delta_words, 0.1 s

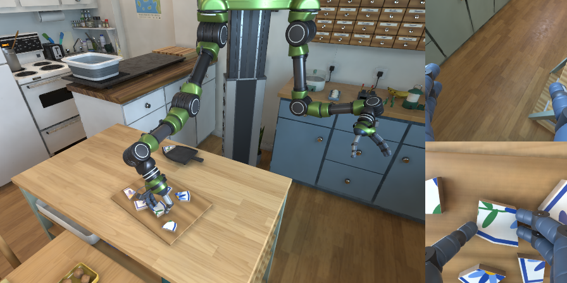R -204 699 641, 0 100 -1, -87 0 50, 45, tips 0 -31 145, 12 31 146, -12 32 147. L 694 603 861, 5 66 -75, -100 5 -2, 126, tips 0 75 145, 12 -74 147, -12 -74 147. Base. Camera 1591, 0 53 85, 100 0 0

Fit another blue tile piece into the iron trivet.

R left 4 up 27 away 16 tipnear 9 ccw 10 tipleft 4 close 15t500513497i500489498m500488498 L right 0 B500500500
